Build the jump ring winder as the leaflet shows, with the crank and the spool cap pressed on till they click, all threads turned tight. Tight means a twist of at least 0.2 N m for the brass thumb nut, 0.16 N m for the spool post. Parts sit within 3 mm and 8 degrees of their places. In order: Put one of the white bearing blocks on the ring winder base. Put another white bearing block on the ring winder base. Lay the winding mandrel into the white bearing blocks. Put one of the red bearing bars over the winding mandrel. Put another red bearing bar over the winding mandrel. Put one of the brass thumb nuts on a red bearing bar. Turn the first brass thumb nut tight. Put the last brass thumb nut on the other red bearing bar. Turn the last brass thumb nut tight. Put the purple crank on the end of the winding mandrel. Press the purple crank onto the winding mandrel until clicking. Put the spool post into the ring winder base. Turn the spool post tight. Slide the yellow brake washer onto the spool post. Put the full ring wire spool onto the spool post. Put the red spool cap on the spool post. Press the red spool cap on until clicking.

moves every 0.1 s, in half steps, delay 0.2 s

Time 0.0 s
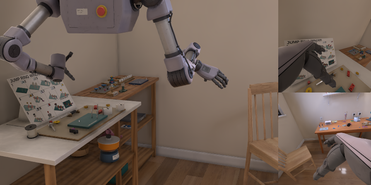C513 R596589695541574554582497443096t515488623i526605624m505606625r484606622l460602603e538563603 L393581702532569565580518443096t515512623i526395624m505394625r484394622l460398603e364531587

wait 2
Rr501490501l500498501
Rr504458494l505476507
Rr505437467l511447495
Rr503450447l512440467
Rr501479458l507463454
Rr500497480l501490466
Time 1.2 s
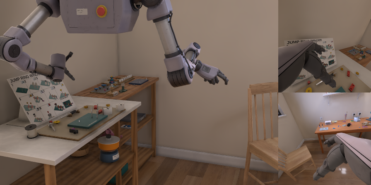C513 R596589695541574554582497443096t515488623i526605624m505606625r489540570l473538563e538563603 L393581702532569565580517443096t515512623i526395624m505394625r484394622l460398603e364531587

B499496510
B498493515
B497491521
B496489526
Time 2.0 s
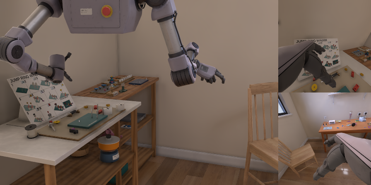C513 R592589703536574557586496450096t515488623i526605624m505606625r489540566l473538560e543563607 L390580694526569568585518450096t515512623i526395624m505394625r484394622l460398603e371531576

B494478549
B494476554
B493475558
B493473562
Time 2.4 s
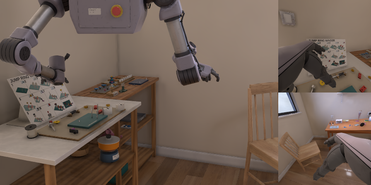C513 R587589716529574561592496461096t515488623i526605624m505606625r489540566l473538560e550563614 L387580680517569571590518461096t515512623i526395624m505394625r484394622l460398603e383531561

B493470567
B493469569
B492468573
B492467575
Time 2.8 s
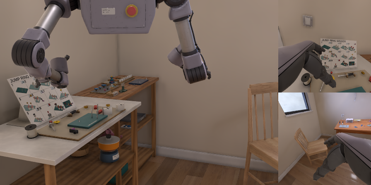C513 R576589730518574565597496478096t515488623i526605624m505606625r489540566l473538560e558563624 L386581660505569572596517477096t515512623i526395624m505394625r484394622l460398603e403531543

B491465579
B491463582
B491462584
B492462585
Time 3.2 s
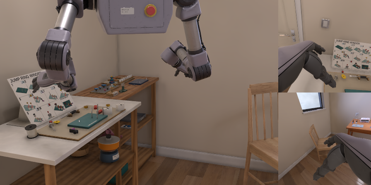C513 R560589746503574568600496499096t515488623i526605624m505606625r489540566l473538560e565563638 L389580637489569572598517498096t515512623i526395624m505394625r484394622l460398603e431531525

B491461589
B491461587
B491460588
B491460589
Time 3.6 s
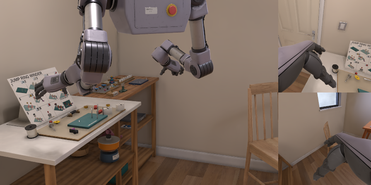C513 R538589759487574566597496524096t515488623i526605624m505606625r489540566l473538560e569563655 L400581611472569567596517523096t515512623i526395624m505394625r484394622l460398603e467531513

B491460591
B491460592
B491460591
B491460590
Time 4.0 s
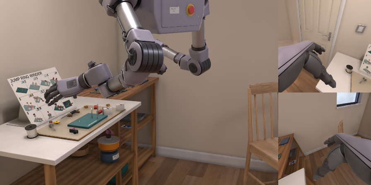C513 R512589766470574561588496548096t515488623i526605624m505606625r489540566l473538560e569563674 L417580588455569557587517547096t515512623i526395624m505394625r484394622l460398603e507531511

B491460589
B491460590
B491461588
B491461587
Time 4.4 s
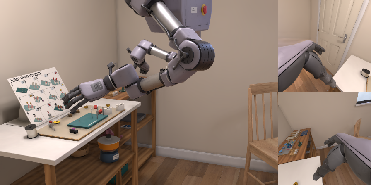C513 R485589767455574551572496569096t515488623i526605624m505606625r489540566l473538560e564563692 L439580569442569544572517567096t515512623i526395624m505394625r484394622l460398603e546531518

B491462586
B491464582
B491465579
B492465578
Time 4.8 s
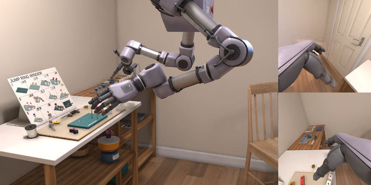C513 R460589761444574538553496585096t515488623i526605624m505606625r489540566l473538560e555563708 L464581558433569528553517583096t515512623i526395624m505394625r484394622l460398603e581531535

B492467574
B492468572
B492470567
B493472563
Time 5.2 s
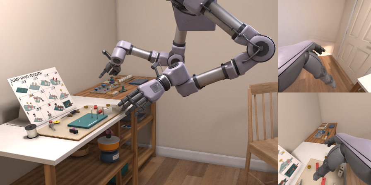C513 R439589750437574525532496595096t515488623i526605624m505606625r489540566l473538560e543563720 L489581554428569512533517593096t515512623i526395624m505394625r484394622l460398603e607531557

B494473561
B494476556
B494478551
B494480546
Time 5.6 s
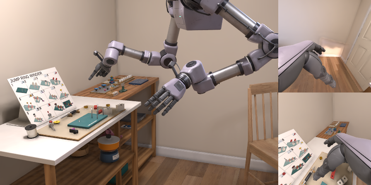C513 R424589738433574512514496599096t515488623i526605624m505606625r489540566l473538560e532563728 L509581554427569499515517597096t515512623i526395624m505394625r484394622l460398603e625531580

B495481542
B495483538
B496485534
B496488528
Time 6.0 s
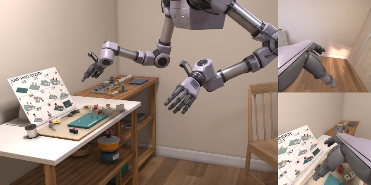C513 R415589727432574503501496600096t515488623i526605624m505606625r489540566l473538560e523563732 L524581557428569489501517598096t515512623i526395624m505394625r484394622l460398603e635531598

B497490523
B498492518
B499494512
B499497507
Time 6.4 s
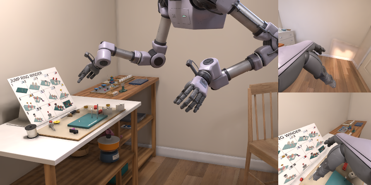C513 R410589720432574497492496600096t515488623i526605624m505606625r489540566l473538560e517563734 L533581559429569483493517598096t515512623i526395624m505394625r484394622l460398603e641531610

hold
hold
hold
hold
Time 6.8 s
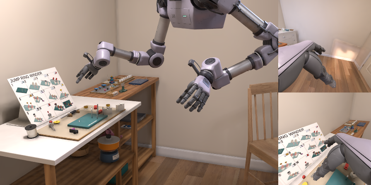C513 R408589718433574495489496599096t515488623i526605624m505606625r489540566l473538560e515563735 L536581560430569481490517598096t515512623i526395624m505394625r484394622l460398603e642531614

hold
R500502500 L500502500
R500512500e500512500 L500512500e500512500
R500526500e500528500 L500526500e500528500
R500542500e500542500 L500540500e500542500
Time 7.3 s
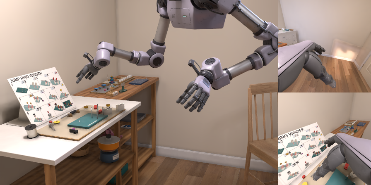C513 R408589718432574495489497599096t515488623i526605624m505606625r489540566l473538560e515563735 L536581560430569481490518598096t515512623i526395624m505394625r484394622l460398603e642531614

R500552500e501546498 L500552500e498548499
R500556500e502546497 L500556500e497548501
R500548500e501542498 L500548500e500544500
R500540500e500542500 L500540500e500542500
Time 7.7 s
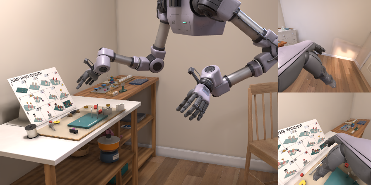C513 R408599718432574495489497599096t515488623i526605624m505606625r489540566l473538560e515570734 L536590560430569481490517598096t515512623i526395624m505394625r484394622l460398603e642539614

R500542500e500544500 L500542500e500542500
R500544500e500544500 L500544500e500544500
R500544500e500544500 L500544500e500544500
R500544500e500544500 L500544500e500544500
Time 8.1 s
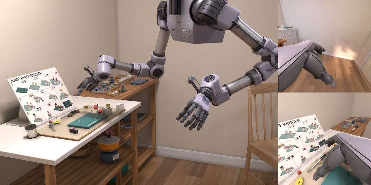C513 R408608718432574495489497599096t515488623i526605624m505606625r489540566l473538560e516579734 L536599560430569481490517598096t515512623i526395624m505394625r484394622l460398603e641548614

R500538500e499544502 L500538500e502542501
R500526500e498538503 L500526500e503534499
hold
hold
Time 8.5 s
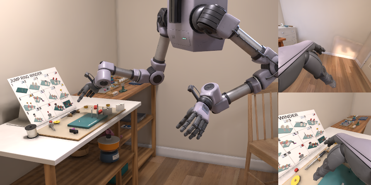C513 R408616718432574495489497599096t515488623i526605624m505606625r489540566l473538560e516588734 L536608560430569481490517598096t515512623i526395624m505394625r484394622l460398603e641557614

hold
hold
hold
R506488499t500502501i500498501m500498500
R510476499t500505501i499495501m500494500
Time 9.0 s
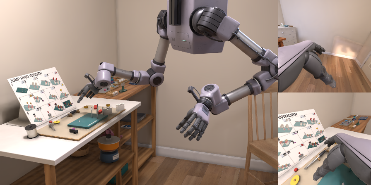C513 R408617718432574495489497599096t515488623i526605624m505606625r489540566l473538560e515591735 L536608560430569481491518598096t515512623i526395624m505394625r484394622l460398603e642559614

R512472500t500508501i499491501m500491500
R509478501t500510501i499490500m500490500
R506486502t500511500i499490500m500489500
Rt500511500i499491500m500489500
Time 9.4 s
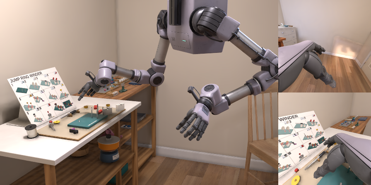C513 R410613718432574495489497599092t515493624i525599626m505601625r489540566l473538560e516590736 L536608560430569481490517598096t515512623i526395624m505394625r484394622l460398603e642559614

Rt500511500i499490500m500489500
Rt500511500i499490500m500489500
Rt500511500i499489500m500489500
Rt500510500i499489500m500489500
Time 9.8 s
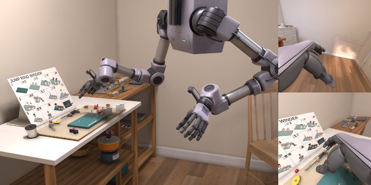C513 R410611718433574495489497599065t515507624i524586626m505587625r489540566l473538560e516590736 L536608560430569481490518598096t515512623i526395624m505394625r484394622l460398603e642559614

R496494502502500504500t500510500i499493500m500493500
R490486505505498510500t500504500i500495500m500495500
R483476508509498520500t500503500i500496500m500496500
R480464513513498527500i500498500m500499500
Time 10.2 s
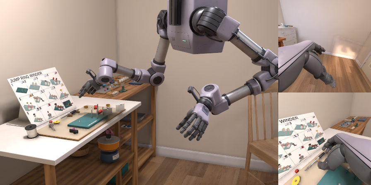C513 R410611718432573496489496599039t515520625i523573626m505573625r489540566l473538560e516590736 L536608560430569481490518598096t515512623i526395624m505394625r484394622l460398603e642559614

R477452514517496532500t501513497i499493498m500494498r500500498l500500498
R475440513520492539500t500502500i500499500m500499500r500500499l500500499
R476430508524488544500i500501500
R480420502528486546500r500500501l500500501
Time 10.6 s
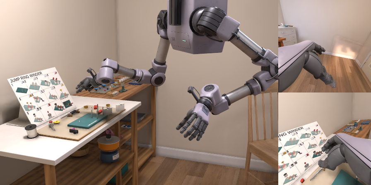C513 R406603720420561500489485598029t516525624i522569625m505570625r489540566l473538560e518591736 L536608560430569481490518598096t515512623i526395624m505394625r484394622l460398603e642559614

R486410491533482549500
R494406480537476550500
R504406464543470548500
R512410451546466543500
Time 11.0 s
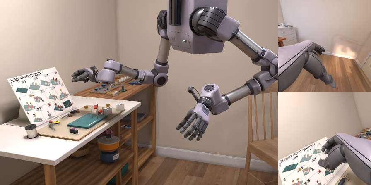C513 R401586721405532500487463592030t515524625i523570625m505569625r489540566l473538559e522591736 L536608560430569481490518598096t515512623i526395624m505394625r484394622l460398603e642559614

R521418437551462539500
R529434424552458533500
R532456409555454525500
R530478396555454514500
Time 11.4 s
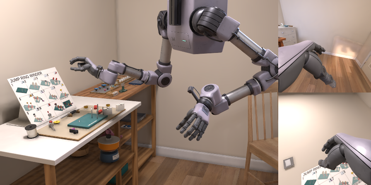C513 R402566711402505482484432571031t515524625i523570625m505569625r489540566l473538560e528592736 L536608560430569481490518598096t515512623i526395624m505394625r484394622l460398603e642559614

R526504391556454502500
R524528402553458491500e518508464
R526550414552462481500
R523564434551470471500
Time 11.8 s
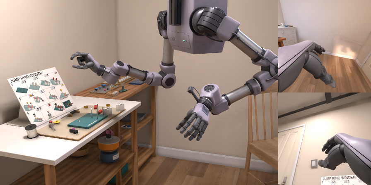C513 R409561690411507454476409534031t515524625i523570625m505569625r489540566l473538560e533593732 L536609560430569481490518598096t515512623i526395624m505394625r484394622l460398603e642559614

R522574455550480465500
R520584475549488460500
R523586493546494458500
R522580509540502459500
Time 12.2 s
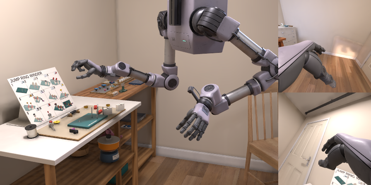C513 R414575675427541445456411492031t515524625i523570625m505569625r489540566l473538560e536595724 L536609560430569481490518598096t515512623i526395624m505394625r484394622l460398603e642559614

R524572522537508460500
R525564528532512461500
R526552533527514465500
R524544534524516470500
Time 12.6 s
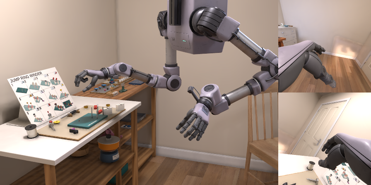C513 R420593677444574462433433469031t515524625i523570625m505569625r489540566l473538560e539595718 L536609560430569481490518598096t515512623i526395624m505394625r484394622l460398603e642559614

R522536533520514475500
R517526525514512481500
R514516518509510486500
R508508510505506492500
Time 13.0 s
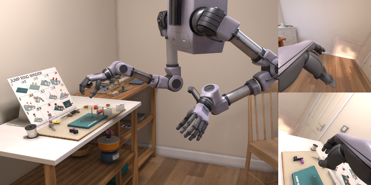C513 R425603684459589481417455467031t515524625i523570625m505569625r489540566l473538560e541595715 L536608560430569481490518598096t515512623i526395624m505394625r484394622l460398603e642559614

hold
R499500502
hold
hold
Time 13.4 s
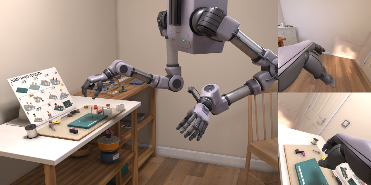C513 R428605687465593487413462469031t515524625i523570625m505569625r489540566l473538560e541595713 L536609560430569481490518598096t515512623i526395624m505394625r484394622l460398603e642559614

R509506523512476503500
R520512548525452506500
R527516569532436509500
R529518570532432509500
